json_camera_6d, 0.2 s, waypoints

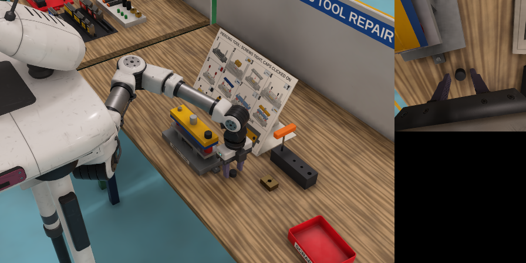R 119 128 1545, 1 75 66, 82 -38 42, 46. Base. Camera 1140, -1 -75 -66
{"arm": {"position": [0.119, 0.128, 1.545], "rotation": [-0.567, -0.543, 0.620, 0.824, -0.381, 0.419], "gripper": 0.046}, "base": [0.000, 0.000, 0.000]}

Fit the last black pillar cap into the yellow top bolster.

{"arm": {"position": [0.119, 0.134, 1.550], "rotation": [-0.567, -0.543, 0.619, 0.823, -0.383, 0.419], "gripper": 0.046}, "base": [0.000, 0.000, 0.000]}
